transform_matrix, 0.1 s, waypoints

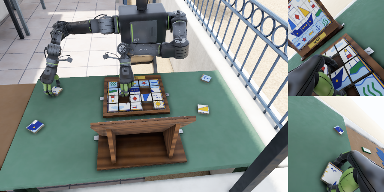R 344 -583 6, 1 -1 -100, 92 -40 1, 51, tips 15 13 124, 23 79 125, 6 78 125, -10 40 60, -21 39 54. L 391 -191 22, -1 0 -100, -100 -2 1, 66, tips 15 -6 124, 24 -87 125, 7 -87 125, -10 -41 65, -21 -39 58. Base. Camera 1236 -197 793, -71 10 -70, 11 99 3
right matrix: 0.402 0.916 0.006 0.344 0.916 -0.402 -0.006 -0.583 -0.003 0.008 -1.000 0.006; gripper: 0.051; thumb: 0.015 0.013 0.124; index: 0.023 0.079 0.125; middle: 0.006 0.078 0.125; ring: -0.010 0.040 0.060; little: -0.021 0.039 0.054
left matrix: 0.017 -1.000 -0.006 0.391 -1.000 -0.017 -0.001 -0.191 0.001 0.006 -1.000 0.022; gripper: 0.066; thumb: 0.015 -0.006 0.124; index: 0.024 -0.087 0.125; middle: 0.007 -0.087 0.125; ring: -0.010 -0.041 0.065; little: -0.021 -0.039 0.058
base: 0.000 0.000 0.000

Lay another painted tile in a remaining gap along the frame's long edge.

right matrix: 0.406 0.914 0.002 0.343 0.914 -0.406 0.002 -0.584 0.002 0.001 -1.000 0.013; gripper: 0.036; thumb: 0.015 0.032 0.121; index: 0.023 0.069 0.124; middle: 0.006 0.068 0.123; ring: -0.010 0.040 0.059; little: -0.021 0.040 0.052
left matrix: 0.021 -1.000 -0.009 0.391 -1.000 -0.020 -0.002 -0.191 0.002 0.009 -1.000 0.026; gripper: 0.078; thumb: 0.015 0.000 0.124; index: 0.024 -0.093 0.125; middle: 0.007 -0.093 0.125; ring: -0.010 -0.040 0.066; little: -0.022 -0.040 0.059
